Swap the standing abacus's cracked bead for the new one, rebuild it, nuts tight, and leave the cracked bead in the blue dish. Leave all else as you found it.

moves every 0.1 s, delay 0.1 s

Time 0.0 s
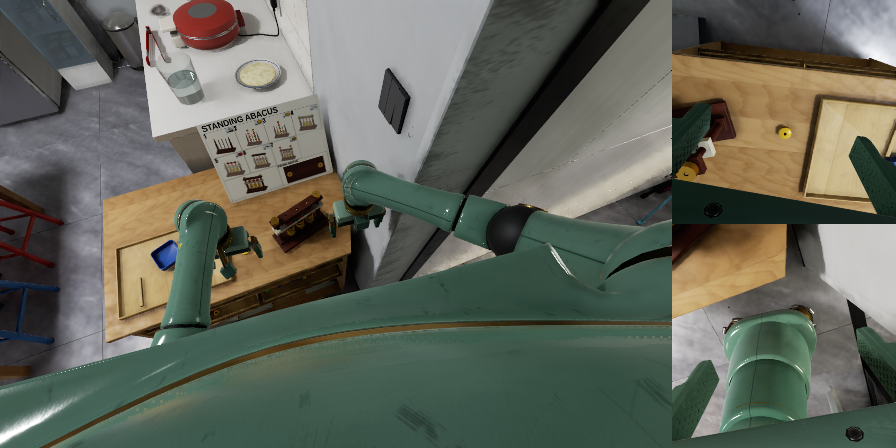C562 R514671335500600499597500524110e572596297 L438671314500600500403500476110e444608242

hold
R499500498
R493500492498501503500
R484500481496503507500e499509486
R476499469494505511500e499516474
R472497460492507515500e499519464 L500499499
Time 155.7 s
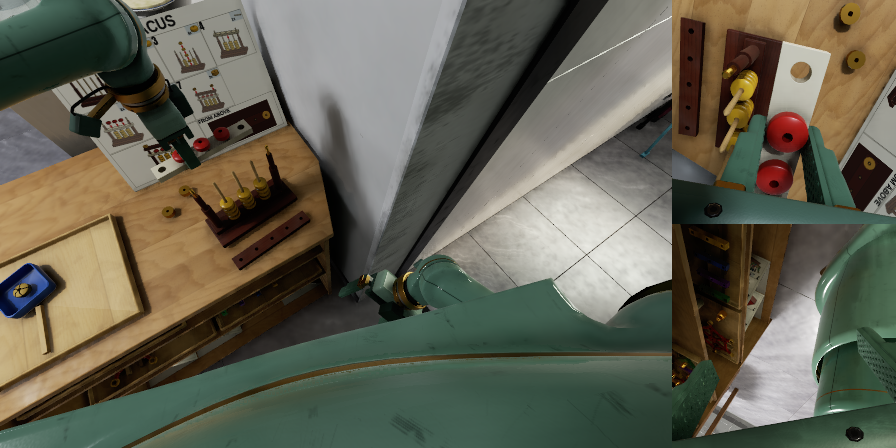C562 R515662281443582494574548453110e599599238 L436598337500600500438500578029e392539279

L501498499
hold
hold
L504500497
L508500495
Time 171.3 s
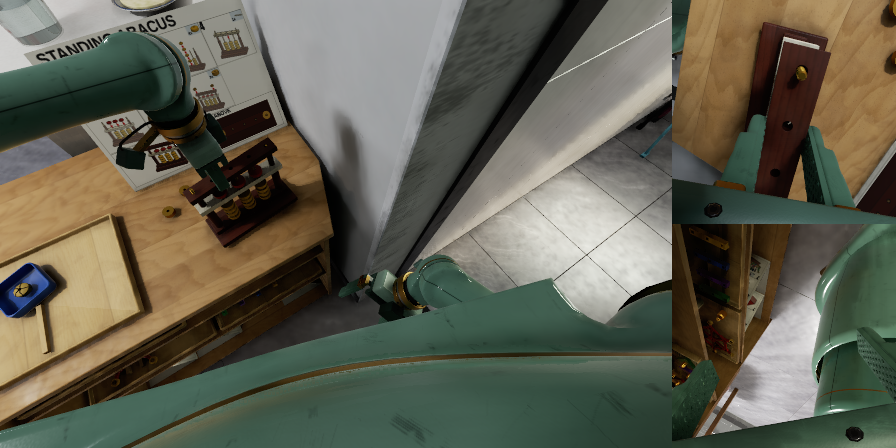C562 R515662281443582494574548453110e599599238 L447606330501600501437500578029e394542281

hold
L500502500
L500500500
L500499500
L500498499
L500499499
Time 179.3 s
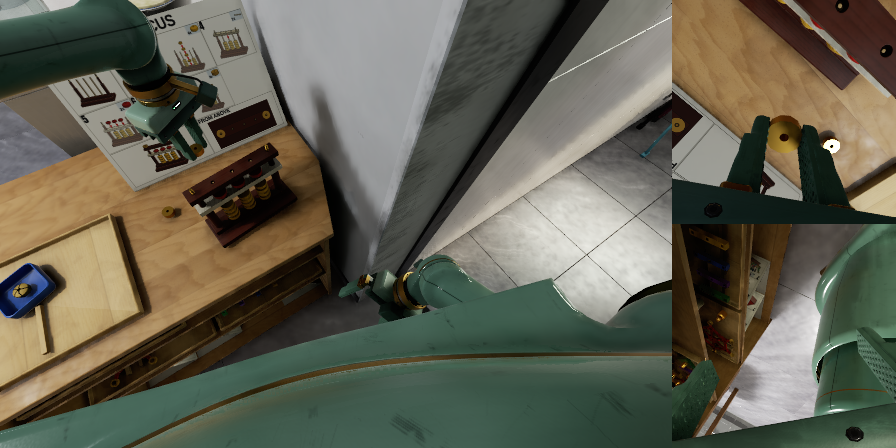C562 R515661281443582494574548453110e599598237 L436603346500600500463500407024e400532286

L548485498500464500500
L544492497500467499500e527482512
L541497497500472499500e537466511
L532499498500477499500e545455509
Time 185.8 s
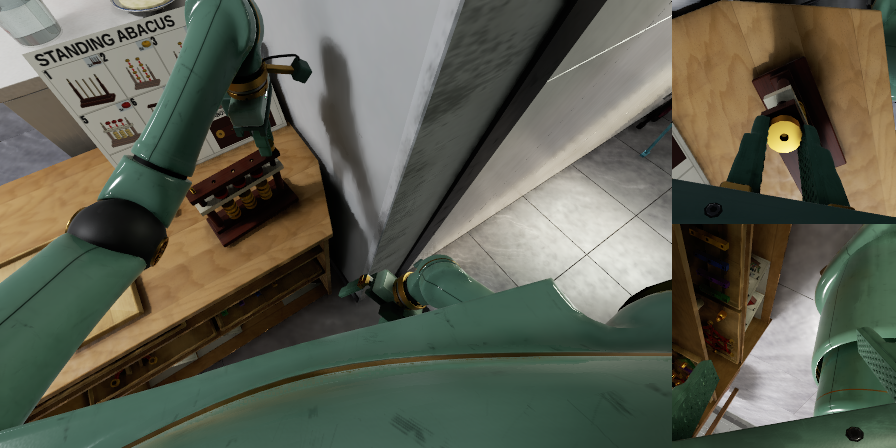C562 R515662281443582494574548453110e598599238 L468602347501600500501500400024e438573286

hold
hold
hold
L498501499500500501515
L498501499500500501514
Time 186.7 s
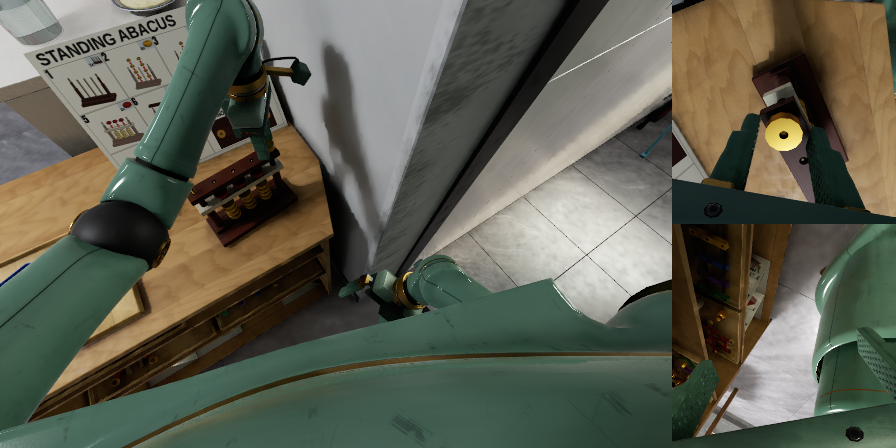C562 R515662281443582494574548453110e599599238 L468603347500600500500500400038e439574286

L500499500500450500500e474483507
L499499500500443499500
L500499499500442499500
L500499499500443500500
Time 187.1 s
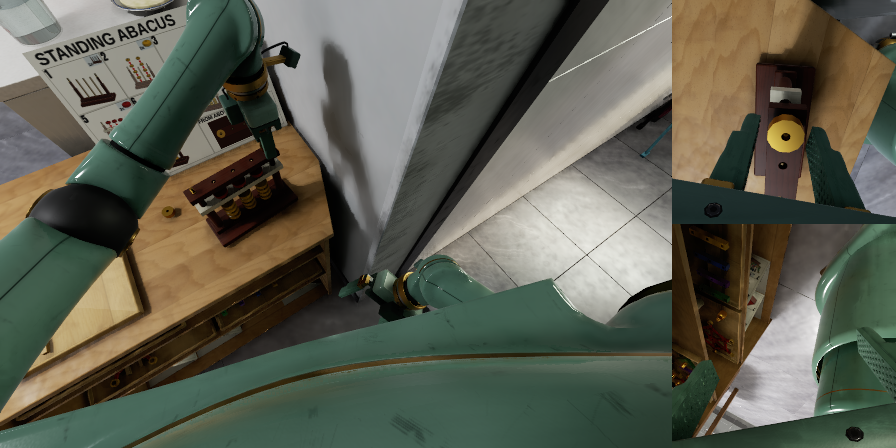C562 R515661281443582494574548453110e599598237 L468603347500600500558500419038e431568288

L500499500500443500500
L500499500500442500500
L500499500500443500500
L499499500500443500500
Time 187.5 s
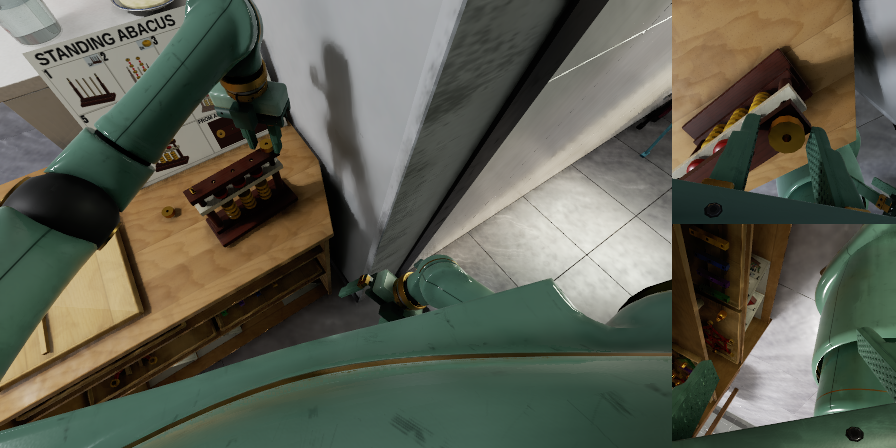C562 R515661281443582494574548453110e599598237 L468602347500600500599500488038e427565289

L500499499500443500500
L500499499500442500500
L500499500500442499500e496495501
L500499500500443499500
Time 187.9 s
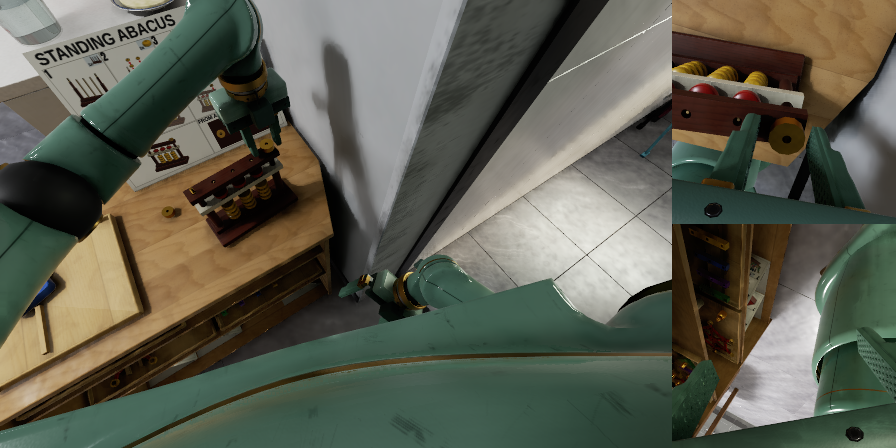C562 R515661281443582494574548453110e599598237 L468602347499600500576500565038e424561290

L500500499500442500500
L500500499499443500500
L500499500499442500500
L500499500500442500500
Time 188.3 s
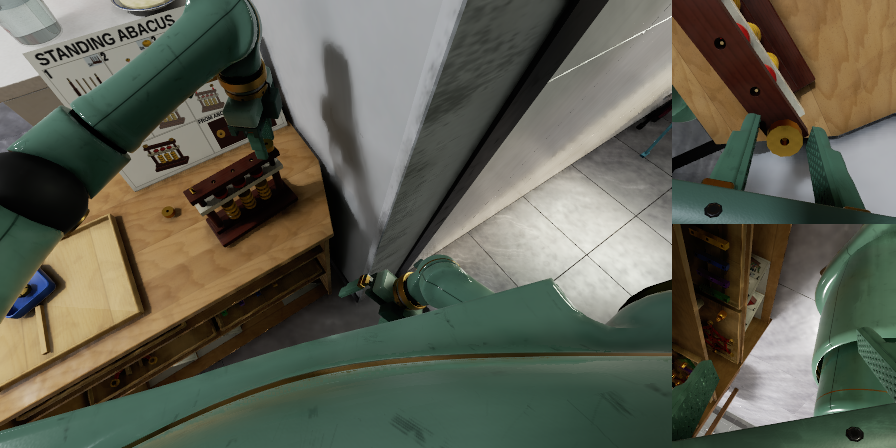C562 R515661281443582494574548453110e599598237 L468602347500600500503500600038e423558291

L500499500500442500500e497493501
L500499499500442500500
L500499500500443500500
L500499500500443500500
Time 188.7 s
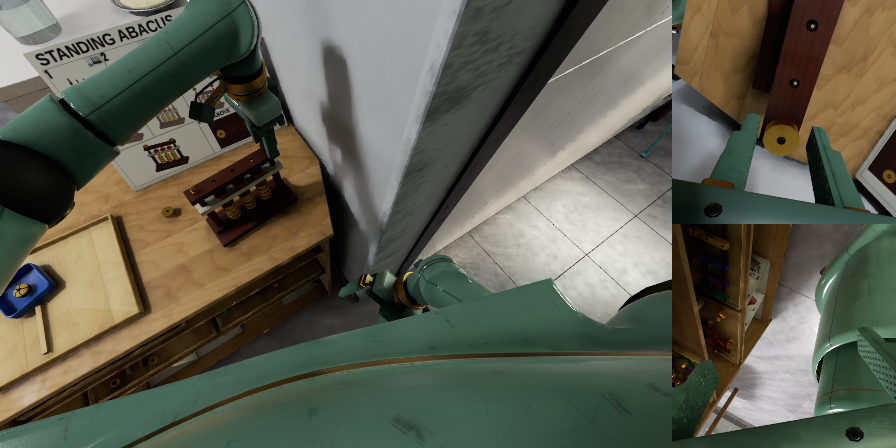C562 R515662281443582494574548453110e599599238 L468602347500600500428500569038e421555292

L500499500500443499500
L500499499500442499500
L499499499500442499500
L500499499499442500500
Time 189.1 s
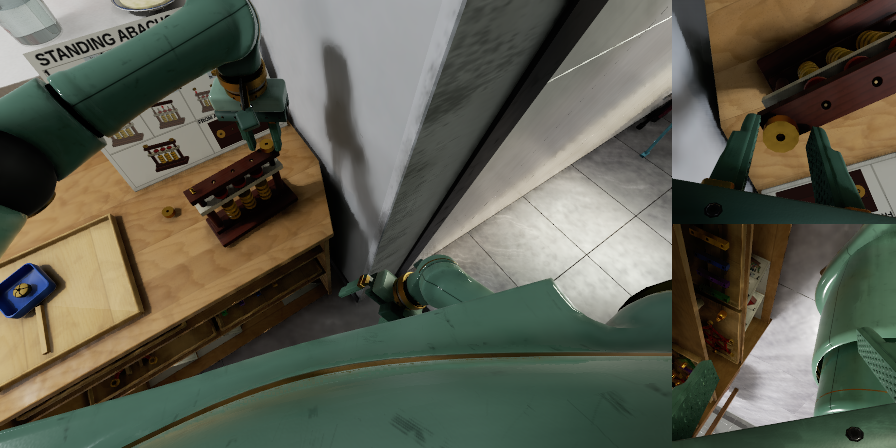C562 R515662281443582494574548453110e599599238 L468602347500600500400500493038e420550292

L500499500499443500500e499493501
L500500500500443500500
L500500500500443500500
L500499499500443500500
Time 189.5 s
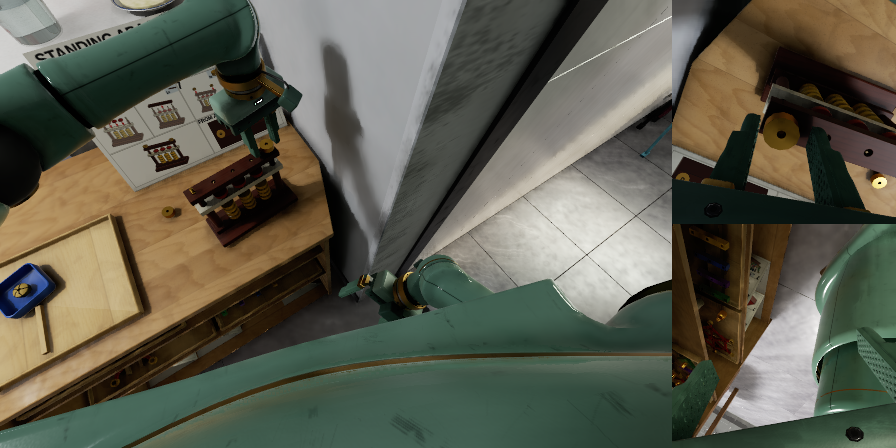C562 R515661281443582494574548453110e599598237 L468602347500600500438500421038e419547293

L501499499500449500500e498482502
L502499499500463499500e502460505
L502499499500474499500e509440505
L500498500500478500500e521435504
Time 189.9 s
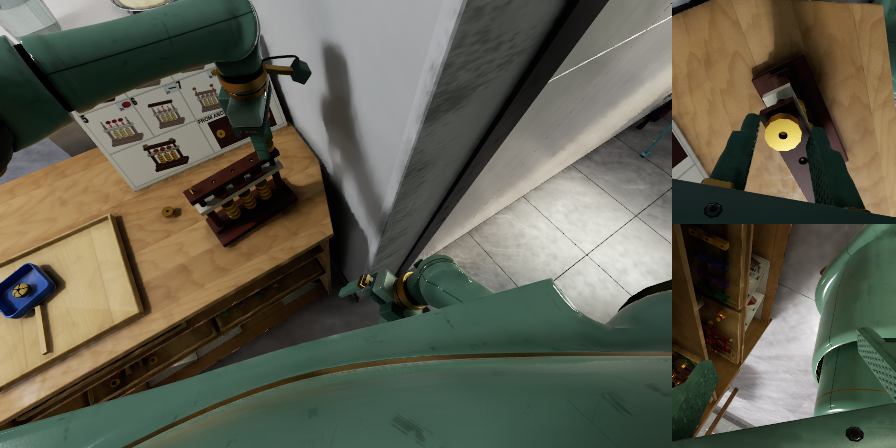C562 R515661281443582494574548453110e599598237 L469603346500600500504500400038e419537294

L499499500500478500500e528444501
L498498501500480500500e526460499
L498498501500489500500e516480499
L499499500500497500500
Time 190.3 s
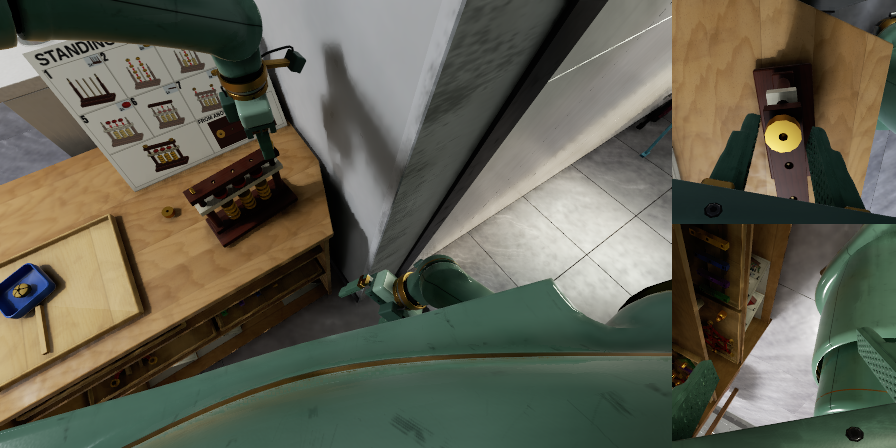C562 R515661281443582494574548453110e599598237 L468602347500600500535500406038e429514295

hold
hold
L501499500500500500500
L502498500500500500462
hold
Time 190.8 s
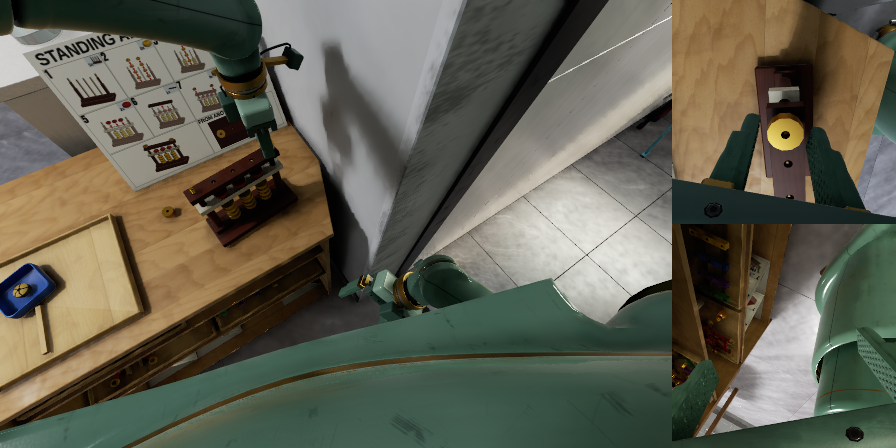C562 R515662281443582494574548453110e599598237 L468602347500600500538500407038e430513295

hold
hold
L500499500500504500500
L500499500500523500500
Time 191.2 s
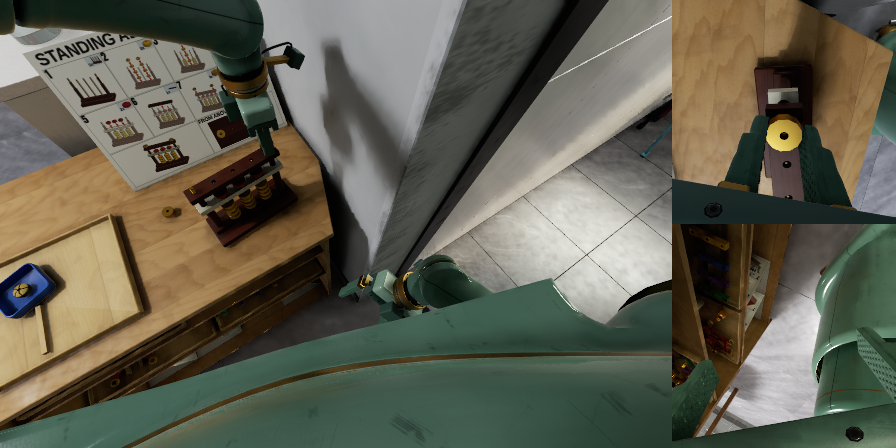C562 R515662281443582494574548453110e599598238 L468602347500600500538500407026e431513295

L500499499500544500500
L500499499500555500500
L500499499500557500500
L500499500500557500500
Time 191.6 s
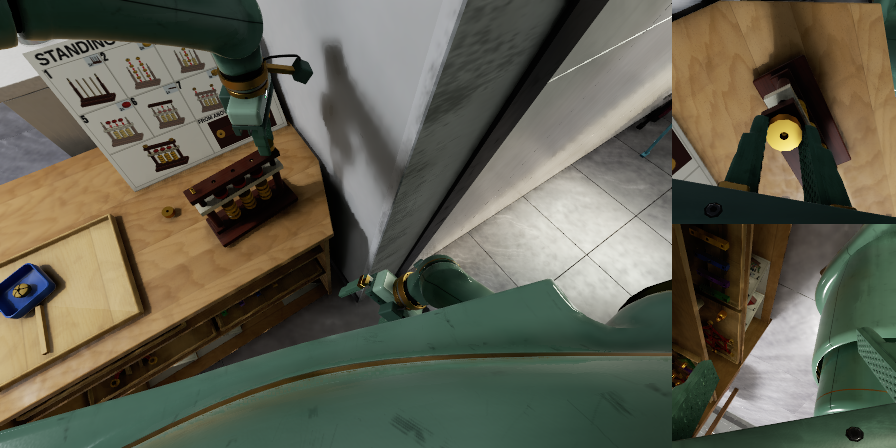C562 R515661281443582494574548453110e599598237 L469602347500600500486500401026e427517295

L499499500500557500500
L499499499500557500500
L500499499500558500500
L500500499500558500500
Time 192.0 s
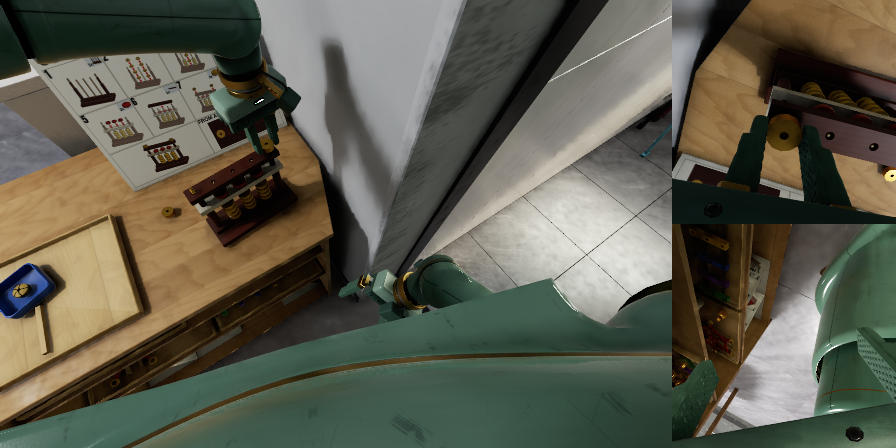C562 R515662281443582494574548453110e599598237 L468602347500600500418500443026e423524295

L500500499500557500500
L499500499500557500500
L499500499500557500500
L499500499500558500500
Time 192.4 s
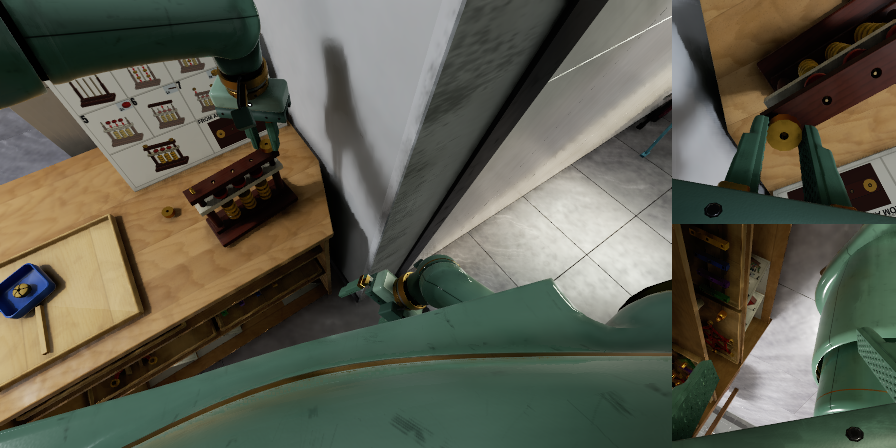C562 R515662281443582494574548453110e599598237 L469602347500600500403500523026e420530295

L499500499500557500500
L499500499500557500500
L499500499500557500500e499510499
L499500499500557500500
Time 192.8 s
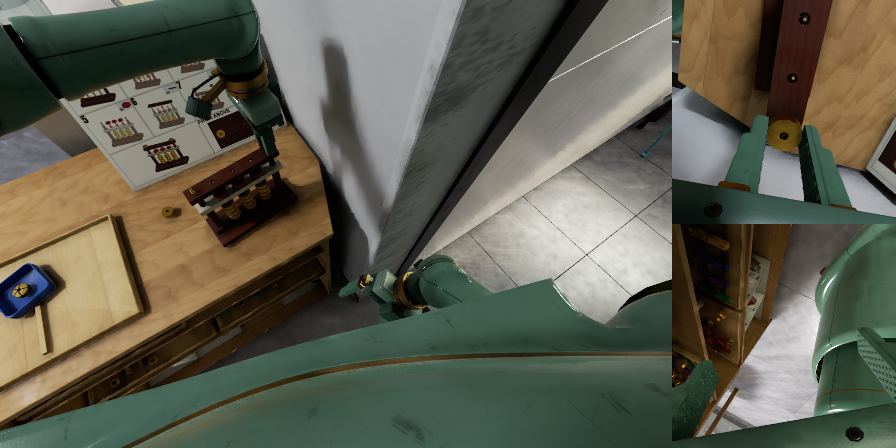C562 R515662281443582494574548453110e599598237 L469602347500600500452500588026e419536294

L499500499500557500500
L499501499500557500500
L499501499500558500500
L499500499501558500500
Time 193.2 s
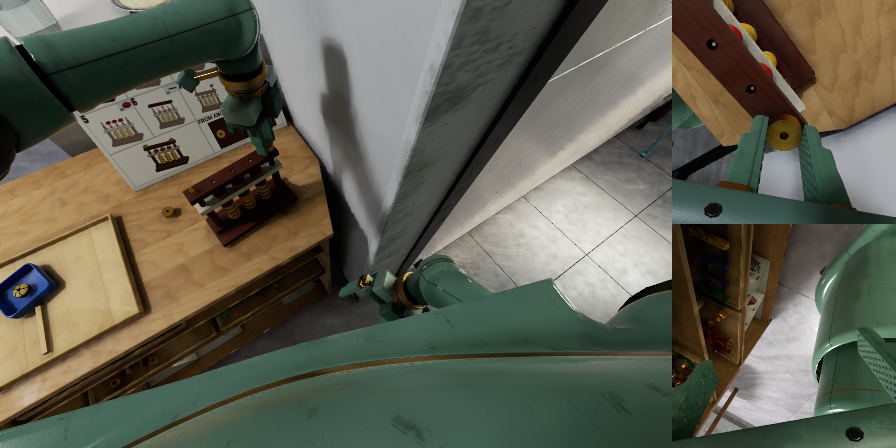C562 R515662281443582494574548453110e599599237 L469602347500600500532500595026e419541294

L499500499501558500500
L500500499500557500500
L500501499500558501500
L500501499501558500500
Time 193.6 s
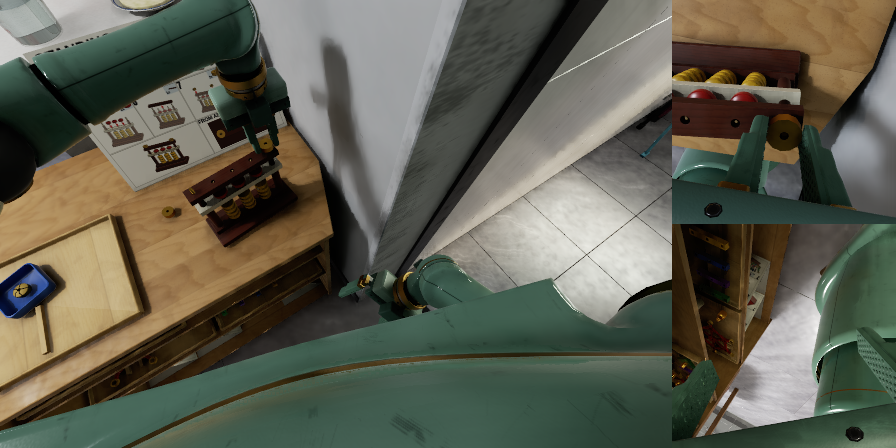C562 R515662281443582494574548453110e599599237 L468602347500600500592500540026e419546293

L500500499501557500500e500507498
L500500499500558500500
L500500499500557500500
L500500499500557500500
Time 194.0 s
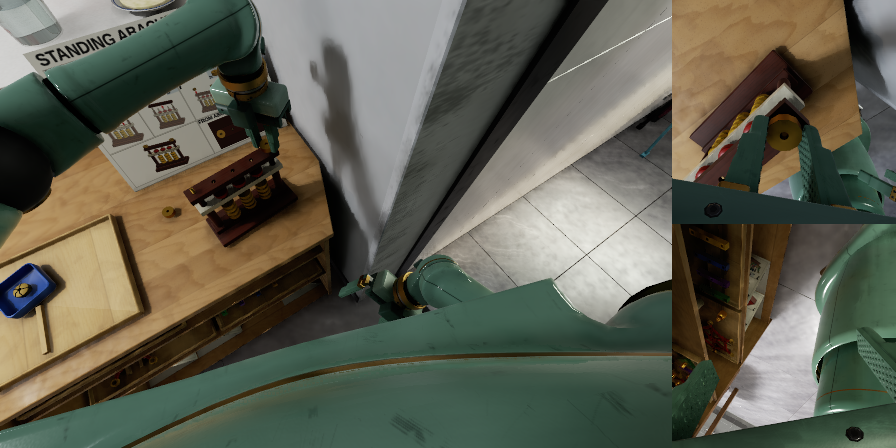C562 R515662281443582494574548453110e599599238 L469602347500600500591500458026e420550293

L500500499500555500500
L500500499500540500500
L500500499500525500500
L500500498500518500500
